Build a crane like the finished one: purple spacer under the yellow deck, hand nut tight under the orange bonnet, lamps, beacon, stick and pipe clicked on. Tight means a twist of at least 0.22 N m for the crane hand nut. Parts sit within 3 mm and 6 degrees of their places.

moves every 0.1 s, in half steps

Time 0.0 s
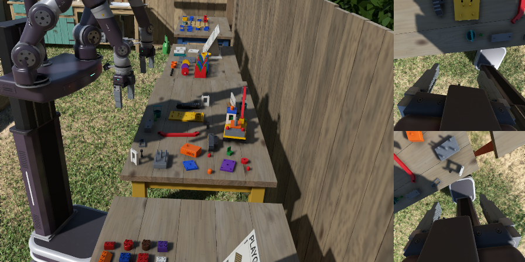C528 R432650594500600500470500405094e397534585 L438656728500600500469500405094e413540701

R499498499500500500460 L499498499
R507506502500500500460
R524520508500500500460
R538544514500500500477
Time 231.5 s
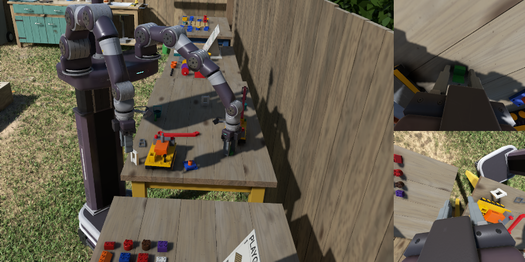C528 R443673536500600501452500588041e418557567 L551718614500600500431500427044e508614642

hold
hold
L497496500500500500460
L497496500500500500460
L499498501500500500473
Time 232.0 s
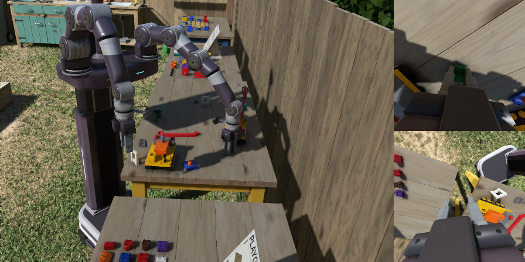C528 R443673536500600501452499588041e418557567 L551718613500600500431500427026e508613642

hold
hold
hold
L497476500
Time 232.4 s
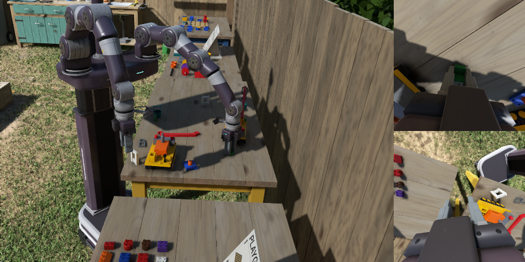C528 R443673536500600501452499588041e418557567 L551718614500600500431500427026e508614642

L494454500
L480436494500508500500
L462430486500516500500
L443434474501522501500
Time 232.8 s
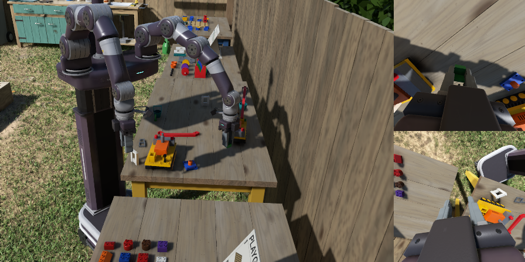C528 R443673536500600501452499588041e418557567 L546704611501600500426500433026e507599640

L425444467501526501500
L413454461501530501500
L408462458501532501500e448454472
L408470458501534501500e446468474
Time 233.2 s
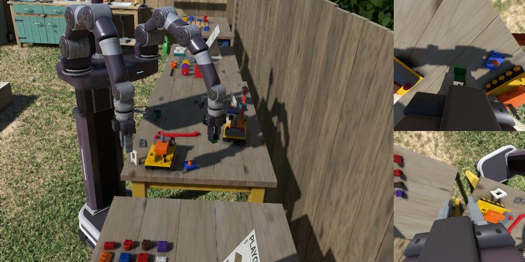C528 R443673536500600501452499588041e419557567 L527695602501600500413501451026e497585634

Re500504500 L406476459500534503500e450468470
L405480458500534503500e449472469
L405480458500536500500e444480473
L405482458500536500500e443484474
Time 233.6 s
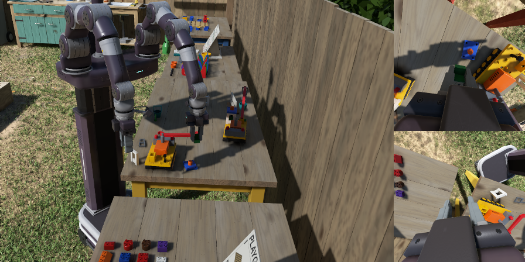C528 R443673536500600501452499588041e419557567 L507691592501600501403501476026e485578627

Re500502500 L405486458500532503500e446486472
L405488455500530503500
L405490455500528503500
L412492459499526501500
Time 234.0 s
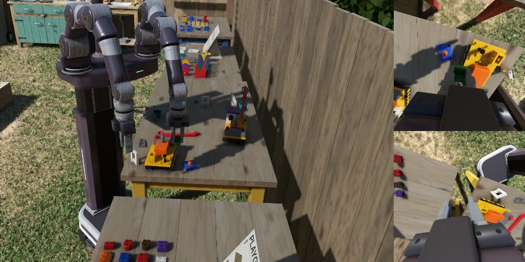C528 R443673536500600501452499588041e419558567 L486689582501600501400501498026e472575621

L420498465499522501500
L445514477499512501500
L473524489499506501500
L490518498
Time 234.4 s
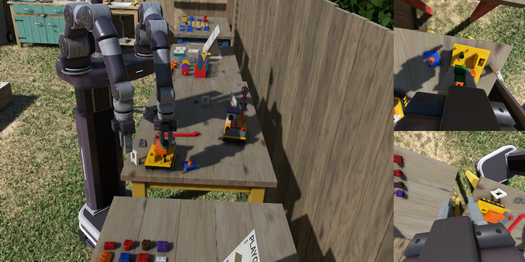C528 R443673536500600501452499588041e418558567 L477692578500600501400500507026e465578618

hold
L499498501500500500500
L499498501
hold
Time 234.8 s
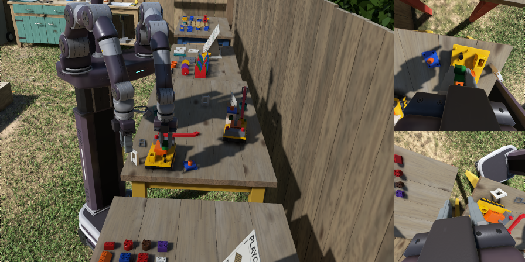C528 R443673536500600501452499588041e418557567 L476692578500600501400500507026e465579617

hold
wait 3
L501498504
hold
hold
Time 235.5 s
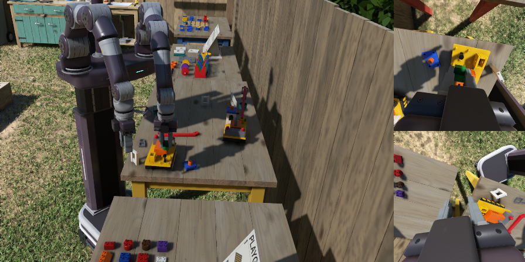C528 R443673536500600501452499588041e418557567 L477692578500600501400500507026e465579617

hold
L501516501
L500532500
L499536501
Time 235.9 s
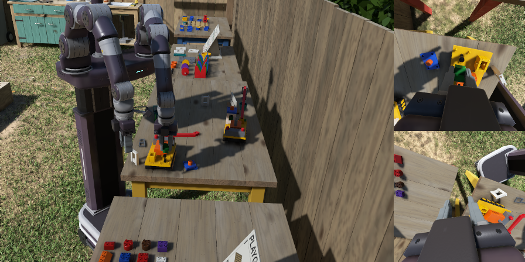C528 R443673536500600501452499588041e418557567 L477697578500600501400500507026e465582616

L499530501
L499522499
L499514496
L499506499
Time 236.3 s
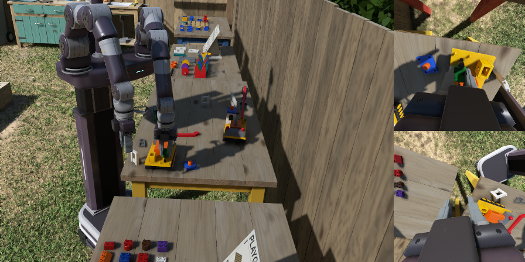C528 R443673536500600501452499588041e418557567 L477702577500600501400500507026e466587615

hold
hold
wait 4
L499502501
L499504501497500500500
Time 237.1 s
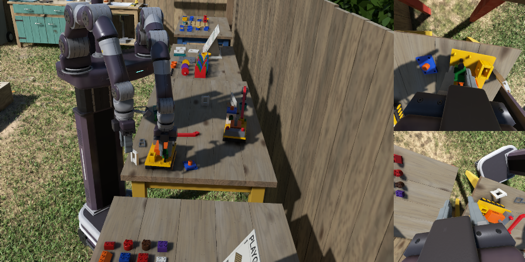C528 R443673536500600501452499588041e418557567 L476703577500600500400500507026e465588615

L500506500
L501506501
L500504503
hold
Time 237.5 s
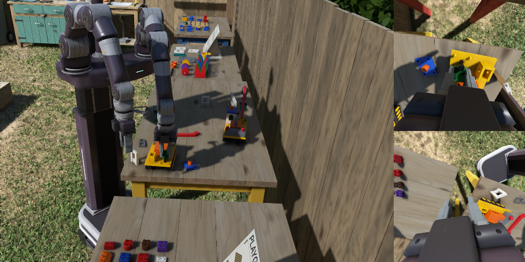C528 R443673536500600501452499588041e418557567 L477704576500600499400500507026e466589615

hold
hold
L500504503
L500508503
hold
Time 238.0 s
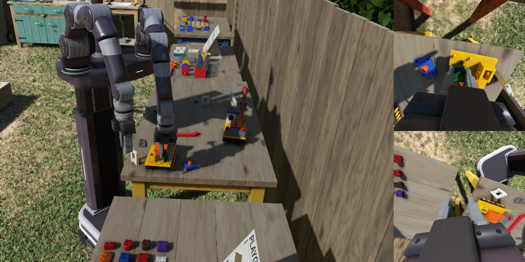C528 R443673536500600501452499588041e418557567 L476705576500600499400500507026e466590615

L499500501500500500510
L499498501500500500508
L500498503
hold
L500496503
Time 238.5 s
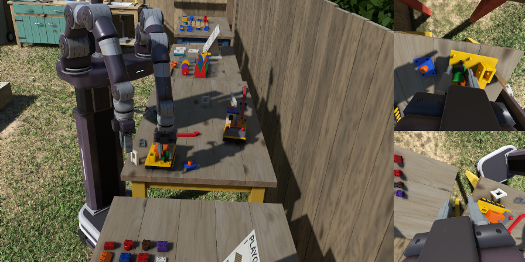C528 R443673536500600501452499588041e418557567 L476705576500600500400500507034e466590615

L500486503
L500474503
L500464503
L500458500
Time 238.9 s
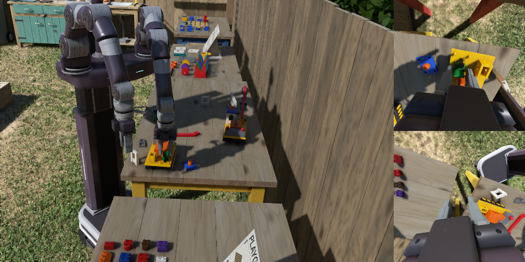C528 R443673536500600501452499588041e418557567 L476700577500600499400500507034e465586616

L499460501
L500466503
L500480503
L500494503
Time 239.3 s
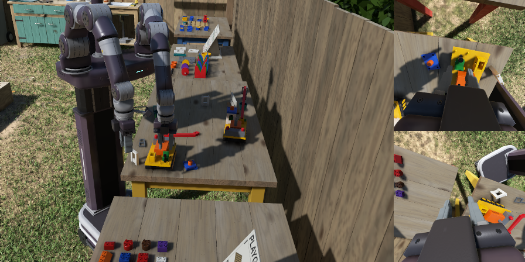C528 R443673536500600501452499588041e418557567 L476694576500600499400500507034e465580617

hold
hold
hold
R498494524500498500526 L501482513
R497492547500496500500 L502464528
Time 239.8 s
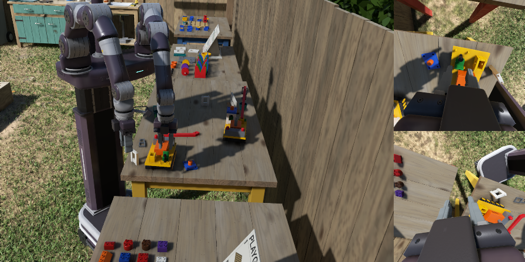C528 R443672538500600501452499588049e419557568 L477692577500600500400500507034e465579617

R497496569500494500500 L507460554
R496504586500492500500 L511466575
R497512596500490500500 L512474591
R497518599500488500500 L511484597
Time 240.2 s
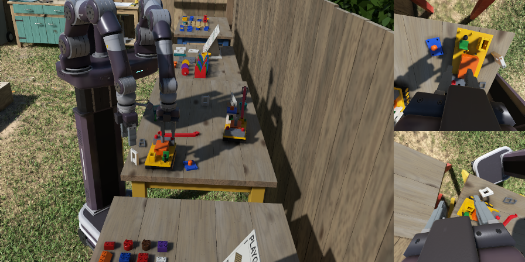C528 R442674555500600500447500585067e421553576 L478685592500600499400500507034e467567625

R496524597500488500500 L511490599
R496530595500488500500 L513496601
R495540590500488500500 L513500601
R495548585500488500500 L513504601
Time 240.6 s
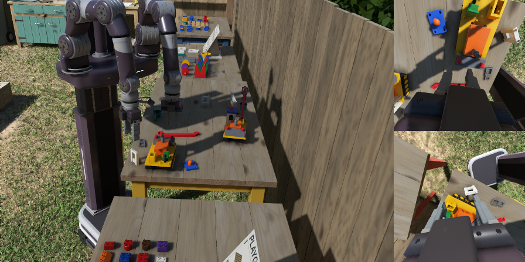C528 R441681576500600500439500579067e427556585 L481684613500600499400500507034e471561635

R497560566501490499500e523522519 L511508599503500500500e521496546
R499564545501492499500 L511514597
R498558524 L510522589
R500542508500498500500 L509528577
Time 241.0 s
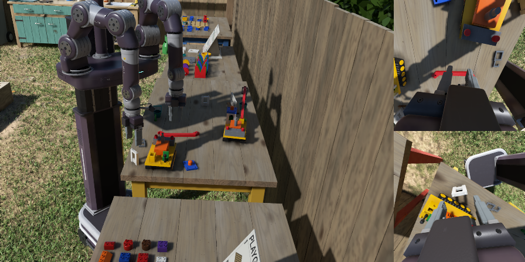C528 R441694586500600500434500576067e434567590 L484687634500600499400500507034e476561644

R498522504 L504534554
R499506501 L499532531
Re473504512 L498518513
Re474504511
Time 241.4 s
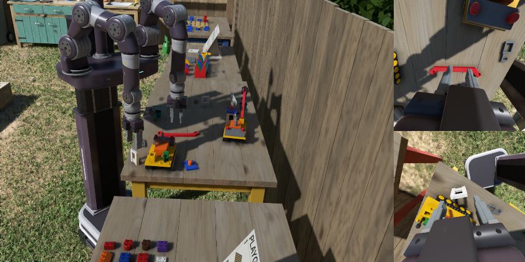C528 R441697587500600500434500575067e433570590 L485694642499600500400499507034e481567646

Re479504509
Re481502509
Re481504509 L500500500
Re483504508
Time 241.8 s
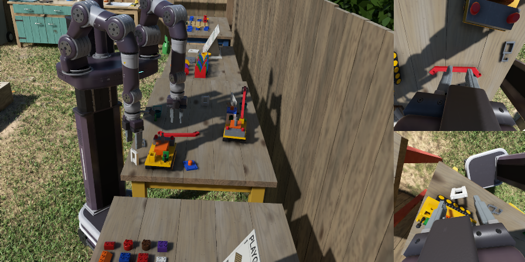C528 R441697587500600500434500575067e433570591 L485694642500600500400500507034e481567646

Re481504509
Re481504509
Re481504509
Re483504508
Re483504508
Re483504508
Re483504508 L497498500
R497500500
Re481504507
Re481504509
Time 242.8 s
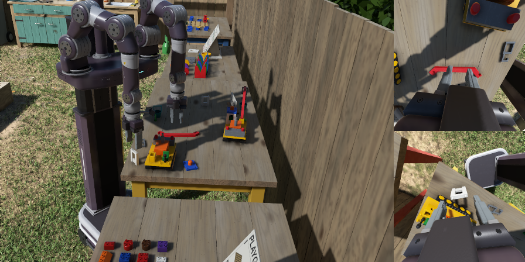C528 R441697586500600500434500575067e433571591 L485694642500600500400500507034e481567646

Re484502507
Re487502507
Re487502507
Re487502507
R497508500
R499528499499498499500e516526491
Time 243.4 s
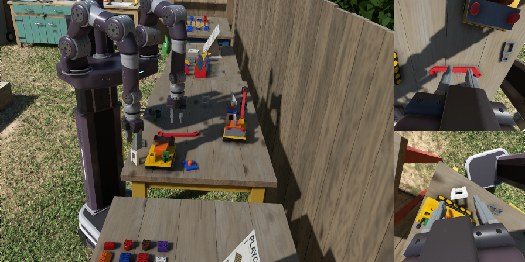C528 R441698586500600500434500575067e433571590 L485694642500600500400500507034e481567646

R499542499e524540488
R497548500e526546489
R499544501
R499532501
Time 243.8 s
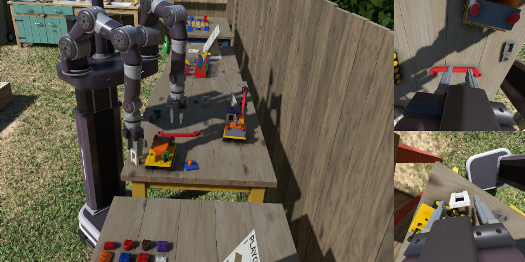C528 R441708586500600500433500575067e438581588 L485694642500600500400500507034e481567646

R496518501
hold
R499500501
hold
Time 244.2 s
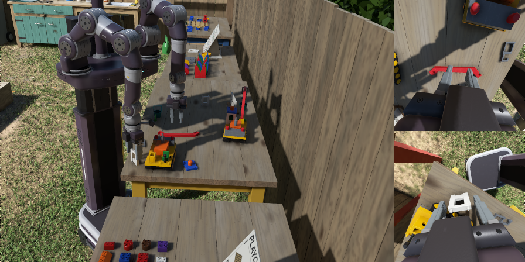C528 R441711586500600500434500575067e438583588 L485694642500600500400500507034e481567646

R500500500500500500460
R500498500500500500460
R499498501500500500460
R497498500500500500490
R497498500500500500490
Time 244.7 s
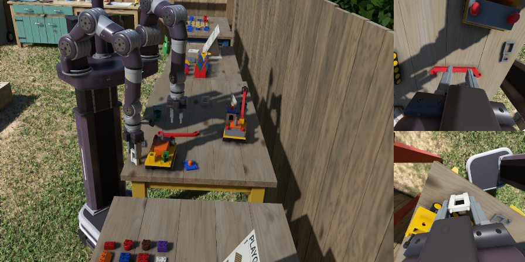C528 R441711586500600500434500575048e438584588 L485694642500600500400500507034e481567646

R499498501500500500490
hold
hold
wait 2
R497480500
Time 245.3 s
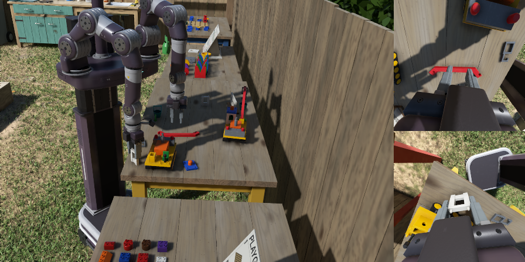C528 R441710586500600500433500575048e438583588 L485694642500600500400500507034e481567646

R500458500
R506444500500490500500
R514434500500476500500
R533428500500464500500
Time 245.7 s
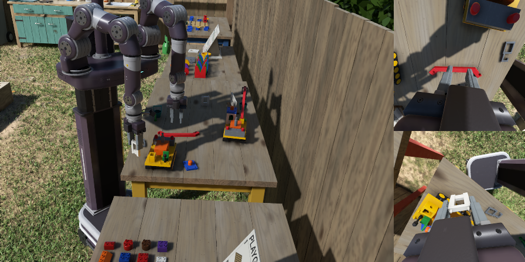C528 R444697586501600500425501566048e436572590 L485694642500600500400500507034e481567646

R550430494500458500500
R564438492500454503500
R575448492501450501500
R584460493500450500500
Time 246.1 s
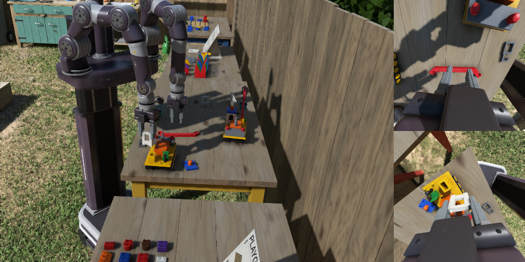C528 R459684584500600500406500535048e436562593 L485694642500600500400500507034e481567646

R585468491500454500500
R578480492500462500500e530506502 Le499500501
R568492493500470497500
R543510496500482497500
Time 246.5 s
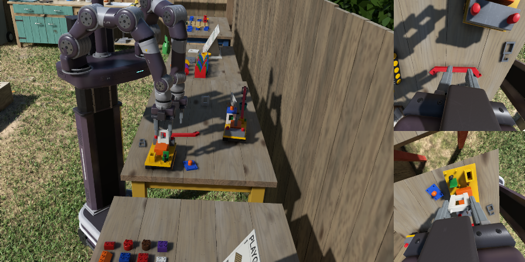C528 R475681582500600499400500509048e442563594 L485694642500600500400500507034e480567646

R520522498500492497500
R504516499
hold
R497498500500500500500
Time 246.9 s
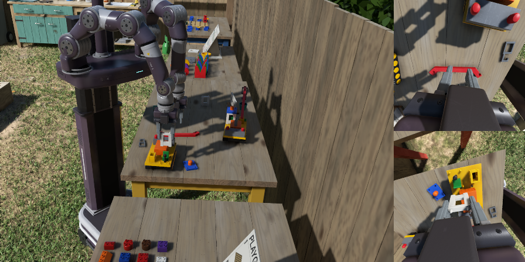C528 R477684582501600500400501507048e443567594 L485694642500600500400500507034e480567646

hold
hold
hold
hold
R497516497
